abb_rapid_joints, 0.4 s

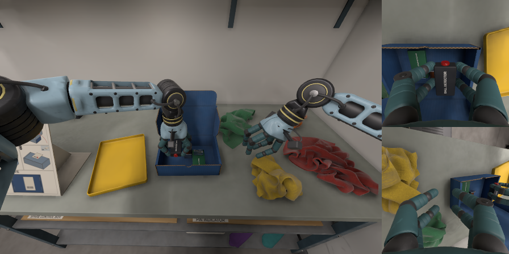R joints 95 66 -86 107 -66 81 131, 451 -203 966, -1 43 -90, -1 90 43, 24, tips 18 -20 131, 19 20 131, -19 20 131, -19 -20 131. L joints 112 21 -111 90 -69 78 153, 484 54 924, 0 0 -100, -1 100 0, 34, tips 18 25 130, 19 -26 131, -19 -25 130, -19 25 130. Torso joints 620. Base. Camera 139 -1 1329, 76 0 -65, 0 -100 0
T_ROB_R: MoveAbsJ [95.0,66.1,-85.5,107.3,-66.3,81.4,130.8], vmax, fine, tool0;
T_ROB_R: g_MoveTo 24.5;
T_ROB_R: Set_thumb [18.5,-20.5,131.3];
T_ROB_R: Set_index [18.6,20.2,130.8];
T_ROB_R: Set_middle [-18.6,20.3,130.8];
T_ROB_R: Set_ring [-18.6,-20.0,130.8];
T_ROB_L: MoveAbsJ [112.5,20.8,-111.5,89.8,-68.9,77.6,153.3], vmax, fine, tool0;
T_ROB_L: g_MoveTo 34.1;
T_ROB_L: Set_thumb [18.4,24.7,129.9];
T_ROB_L: Set_index [18.6,-25.6,130.7];
T_ROB_L: Set_middle [-18.6,-25.1,130.5];
T_ROB_L: Set_ring [-18.6,25.2,130.5];
Set_torso [619.5];
Set_base [0.0,0.0,0.0];

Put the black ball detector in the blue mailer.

T_ROB_R: g_MoveTo 24.4;
T_ROB_R: Set_thumb [18.4,-19.8,131.0];
T_ROB_R: Set_index [18.6,20.8,131.2];
T_ROB_R: Set_middle [-18.6,20.1,131.1];
T_ROB_R: Set_ring [-18.6,-20.1,130.8];
T_ROB_L: MoveAbsJ [108.1,20.1,-114.3,90.2,-72.7,72.7,154.4], vmax, fine, tool0;
T_ROB_L: g_MoveTo 19.2;
T_ROB_L: Set_thumb [18.4,10.7,125.5];
T_ROB_L: Set_index [18.6,-1.5,122.0];
T_ROB_L: Set_middle [-18.6,-1.1,121.7];
T_ROB_L: Set_ring [-18.6,2.1,122.0];
Set_base [0.0,0.1,0.0];
